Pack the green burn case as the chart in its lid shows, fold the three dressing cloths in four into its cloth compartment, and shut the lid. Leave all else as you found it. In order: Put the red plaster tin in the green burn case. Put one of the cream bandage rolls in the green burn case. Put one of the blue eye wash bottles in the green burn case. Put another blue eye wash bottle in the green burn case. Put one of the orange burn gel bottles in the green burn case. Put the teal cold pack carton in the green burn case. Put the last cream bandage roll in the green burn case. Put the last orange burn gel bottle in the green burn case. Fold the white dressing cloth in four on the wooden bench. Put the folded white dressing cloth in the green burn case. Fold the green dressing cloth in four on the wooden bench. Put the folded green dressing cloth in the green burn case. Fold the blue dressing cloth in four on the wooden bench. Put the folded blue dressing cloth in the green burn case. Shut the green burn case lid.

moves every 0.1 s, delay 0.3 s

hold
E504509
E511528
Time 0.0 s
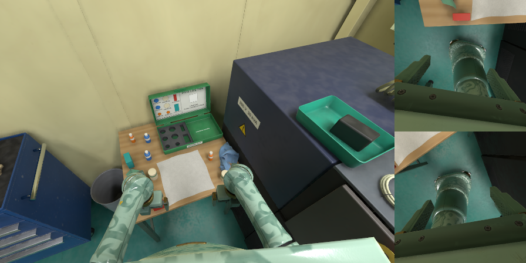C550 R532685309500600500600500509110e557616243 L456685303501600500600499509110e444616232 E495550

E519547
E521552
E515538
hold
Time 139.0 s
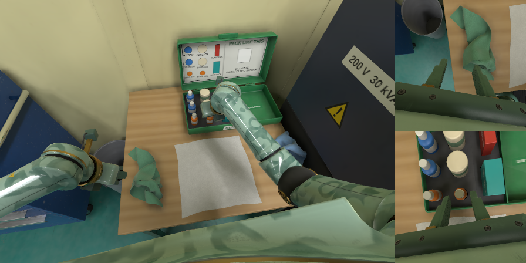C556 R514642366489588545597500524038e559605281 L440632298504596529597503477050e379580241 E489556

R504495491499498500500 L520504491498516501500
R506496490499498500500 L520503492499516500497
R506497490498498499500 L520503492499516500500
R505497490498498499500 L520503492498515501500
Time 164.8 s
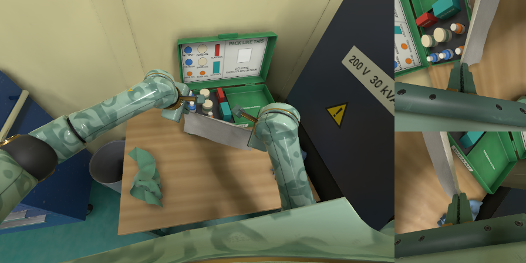C556 R547623331511586549533450580002e564614247 L491624354526587542467549419003e420576285 E489556

hold
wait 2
R500501498 L499501499
R499504497 L499504498
R499507495 L498507495
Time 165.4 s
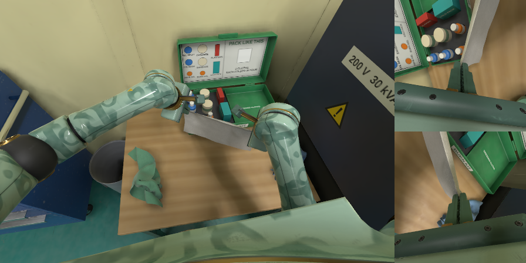C556 R547623331511586549533450580002e564614247 L491624354526587542467549419003e420576285 E489556

R498510493 L497510493
R497513490 L496513491
R496515489 L495515489
R495515488 L494515487
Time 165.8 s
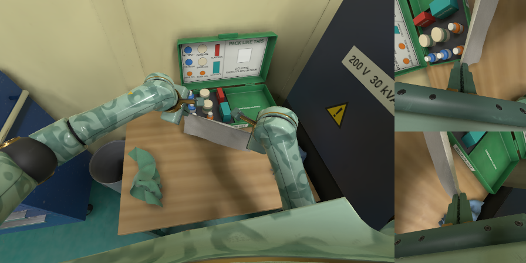C556 R546626330511586549533450580002e565614246 L490626353526587542467549419003e420577284 E489556

R495514487499500500500 L494515487
R495514486498500501500 L495514486
R495514486498500501500 L494513486
R495513485 L494513486
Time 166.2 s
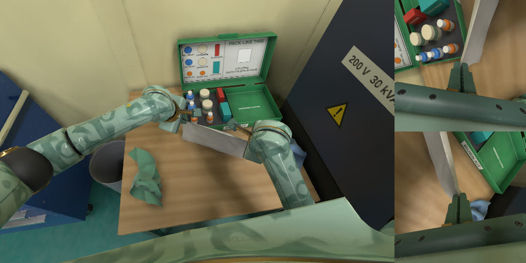C556 R544632325511586549533450580002e569613241 L488632348526587542468549419003e417580281 E489556

R494513485498500501500 L494513486
R494513485 L494514485499500500500
R494514485498501501500 L494513486
R494513486498500500500 L494513486
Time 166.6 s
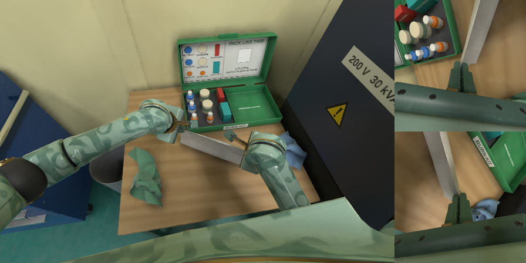C556 R542638320510588547533452581002e571612236 L486638343526587542468549419003e414583277 E489556

R495513486498500500500 L494513486
R495513486498500501500 L494513486500500501500
R494513485498500501500 L494514485499500501500
R494513485498500501500 L494513485
